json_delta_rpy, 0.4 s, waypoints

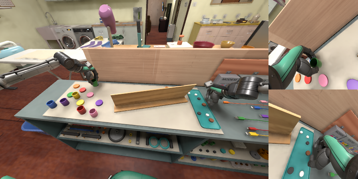R 563 -315 52, 1 0 -100, 98 -18 1, 16, tips 17 25 106, 17 67 107, 6 44 74, -10 40 66, -21 39 59. L 578 396 102, 0 1 -100, -100 1 0, 32, tips 15 -23 125, 24 -70 126, 6 -70 125, -10 -40 62, -21 -39 56. Base. Head 12 34. Camera 159 18 463, 71 17 -68, 20 -98 -3

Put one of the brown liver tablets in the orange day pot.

{"right": {"position": {"x": 0.1, "y": -0.2, "z": -0.3}, "thumb": {"thumb_x": 0.0, "thumb_y": 0.5, "thumb_z": 0.1}, "index": {"index_x": 0.0, "index_y": 0.2, "index_z": 0.1}, "middle": {"middle_x": 0.0, "middle_y": 0.5, "middle_z": 0.4}, "ring": {"ring_x": 0.0, "ring_y": 0.3, "ring_z": 0.8}, "little": {"little_x": -0.5, "little_y": 0.1, "little_z": 0.7}}, "left": {"position": {"x": 3.8, "y": -100.7, "z": 18.9}, "rotation": {"roll": 0.0, "pitch": 0.2, "yaw": -0.1}, "grip": 0.17, "thumb": {"thumb_x": 1.0, "thumb_y": -11.9, "thumb_z": -2.9}, "index": {"index_x": -0.8, "index_y": 7.3, "index_z": -1.9}, "middle": {"middle_x": 0.0, "middle_y": 5.1, "middle_z": -1.0}, "ring": {"ring_x": 0.1, "ring_y": -0.9, "ring_z": -4.0}, "little": {"little_x": 0.2, "little_y": 0.0, "little_z": -3.2}}, "base": {"forward": 0.0, "left": -0.1, "turn_left": 0.0}}
